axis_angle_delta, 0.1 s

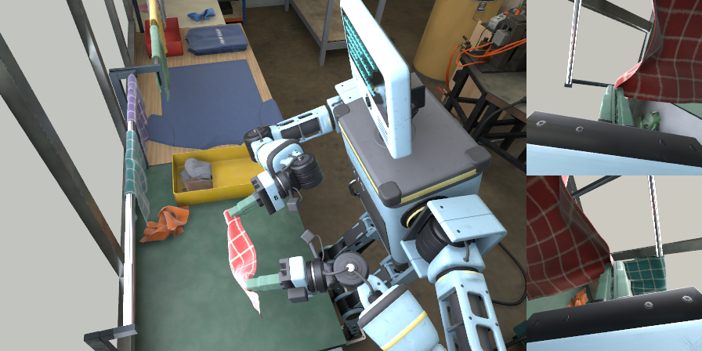R 509 64 370, 93 22 -30, 31 0 95, 2. L 503 256 370, 94 -20 -29, -30 0 -95, 2. Base. Camera 564 574 1086, -16 -64 -75, -97 22 2

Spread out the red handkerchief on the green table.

right position: 0.0 0.0 0.0; rotation: 0.16 0.98 -0.06 0.1; gripper: 0.0
left position: 0.0 0.0 0.0; gripper: 0.0
base: 0.0 0.0 0.0
